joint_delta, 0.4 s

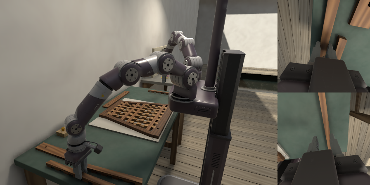R joints 53 41 19 80 0 39 -53, 339 -552 132, 0 0 -100, 0 -100 0, 34. L joints 51 62 24 50 0 44 -52, 381 588 28, 0 0 -100, 0 -100 0, 21. Torso joints 803. Base. Camera -40 1000 566, 36 -87 -33, -92 -39 1

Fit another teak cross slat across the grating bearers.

R500500500500500500499500 L496456510530499504509479 B500500500
